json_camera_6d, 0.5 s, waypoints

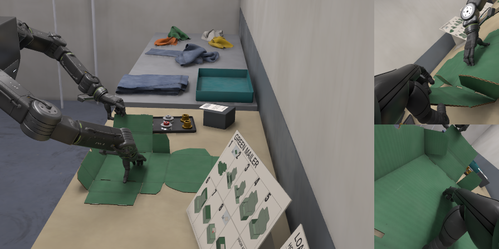R -203 181 1734, 0 93 38, 17 -37 91, 81, tips 13 -32 89, 18 110 89, 3 110 91, -11 111 88, -26 105 70. L -276 -21 1944, 35 93 11, -77 22 60, 28, tips 13 -12 90, 13 -68 91, 5 -37 62, -8 -34 56, -18 -33 50. Base. Camera 787, 2 -93 -36
{"right": {"position": [-0.203, 0.181, 1.734], "rotation": [-0.986, -0.060, 0.154, 0.165, -0.375, 0.912], "gripper": 0.081, "thumb": [0.013, -0.032, 0.089], "index": [0.018, 0.110, 0.089], "middle": [0.003, 0.110, 0.091], "ring": [-0.011, 0.111, 0.088], "little": [-0.026, 0.105, 0.070]}, "left": {"position": [-0.276, -0.021, 1.944], "rotation": [-0.529, 0.293, -0.796, -0.771, 0.225, 0.595], "gripper": 0.028, "thumb": [0.013, -0.012, 0.090], "index": [0.013, -0.068, 0.091], "middle": [0.005, -0.037, 0.062], "ring": [-0.008, -0.034, 0.056], "little": [-0.018, -0.033, 0.050]}, "base": [0.000, 0.000, 0.000]}

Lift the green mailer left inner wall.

{"right": {"position": [-0.208, 0.195, 1.736], "rotation": [-0.990, -0.059, 0.126, 0.139, -0.354, 0.925], "gripper": 0.081, "thumb": [0.011, -0.023, 0.094], "index": [0.017, 0.110, 0.089], "middle": [0.010, 0.090, 0.099], "ring": [-0.011, 0.111, 0.088], "little": [-0.026, 0.106, 0.069]}, "left": {"position": [-0.286, 0.025, 1.996], "rotation": [-0.703, 0.238, -0.671, -0.658, 0.141, 0.739], "gripper": 0.028, "thumb": [0.012, -0.011, 0.090], "index": [0.013, -0.068, 0.091], "middle": [0.005, -0.037, 0.062], "ring": [-0.008, -0.033, 0.055], "little": [-0.017, -0.033, 0.049]}, "base": [0.000, 0.000, 0.000]}
